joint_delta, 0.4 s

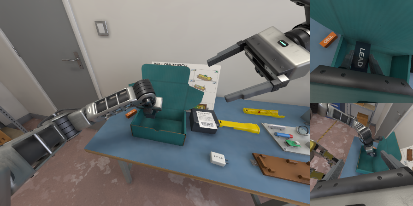R joints 70 38 -29 104 -67 89 -51, 406 -81 1144, -2 83 -55, 87 28 40, 110. L joints 59 32 -58 109 -143 96 61, 526 132 903, 56 4 -83, 6 -100 0, 44. Torso joints 353. Base. Camera 125 20 1242, 79 19 -58, 23 -97 0

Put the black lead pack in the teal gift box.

L484503492492486477500490 B500500500
